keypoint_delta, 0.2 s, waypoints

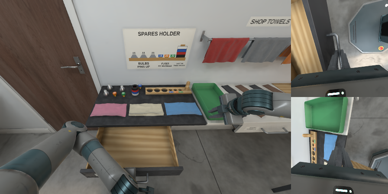R 364 484 391, 0 87 50, 0 50 -87, 18. L -66 721 131, 0 97 26, 2 26 -97, 12. Base. Head 0 42. Camera 1434, 0 67 74, 100 0 0

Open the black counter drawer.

R500500500500500500500500500 L499499492499498510500504488 B500500500
